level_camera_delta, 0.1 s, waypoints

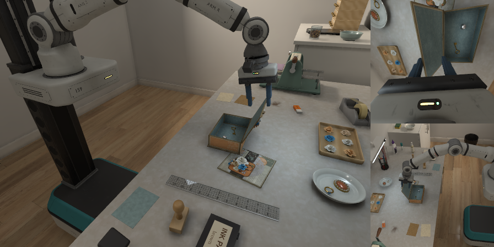R 236 321 636, 17 98 -8, -88 19 44, 48. Camera 1221, -2 53 85, 100 4 0

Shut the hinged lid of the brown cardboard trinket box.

R471495515500496500499
